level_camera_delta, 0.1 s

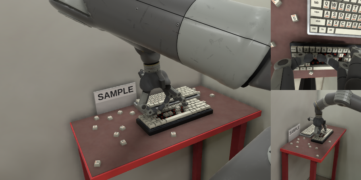R 61 400 736, 9 100 4, 89 -10 45, 9, tips 0 -20 158, 30 112 167, 0 13 160, -30 111 168. Camera 443, -3 38 92, 100 8 0

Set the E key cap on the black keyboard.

R501503500500500500491t500502499i500500500m500497498r500500500
